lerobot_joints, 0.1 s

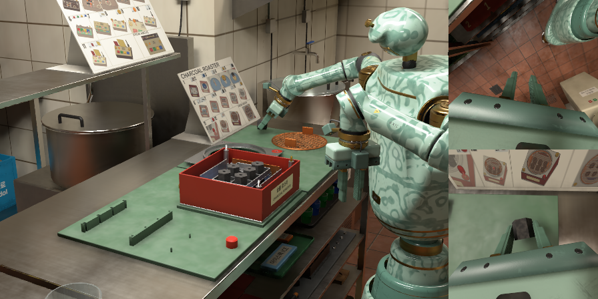R joints 95 113 -104 95 90 -42 22, 348 -712 898, 52 -29 -80, -39 -92 7, 39. L joints 97 78 -68 128 152 -134 19, 367 343 1038, 0 0 -100, -99 -13 0, 25. Torso joints 277. Base. Camera 818 1520 1567, -13 -94 -32, -99 14 -1
{"right_j1.pos": 95.3, "right_j2.pos": 112.8, "right_j3.pos": -103.9, "right_j4.pos": 95.3, "right_j5.pos": 89.9, "right_j6.pos": -41.7, "right_j7.pos": 21.7, "right_grip.pos": 35, "left_j1.pos": 97.3, "left_j2.pos": 78.0, "left_j3.pos": -67.5, "left_j4.pos": 128.2, "left_j5.pos": 151.8, "left_j6.pos": -134.3, "left_j7.pos": 19.1, "left_grip.pos": 23, "t1.pos": 276.5, "forward.pos": 0.0, "left.pos": 0.0, "turn_left.pos": 0.0}

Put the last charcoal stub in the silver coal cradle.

{"right_j1.pos": 91.3, "right_j2.pos": 109.8, "right_j3.pos": -98.9, "right_j4.pos": 98.8, "right_j5.pos": 80.8, "right_j6.pos": -51.7, "right_j7.pos": 22.8, "right_grip.pos": 31, "left_j1.pos": 97.3, "left_j2.pos": 78.0, "left_j3.pos": -67.5, "left_j4.pos": 128.2, "left_j5.pos": 151.8, "left_j6.pos": -134.2, "left_j7.pos": 19.1, "left_grip.pos": 23, "t1.pos": 276.5, "forward.pos": 0.0, "left.pos": -0.1, "turn_left.pos": 0.0}
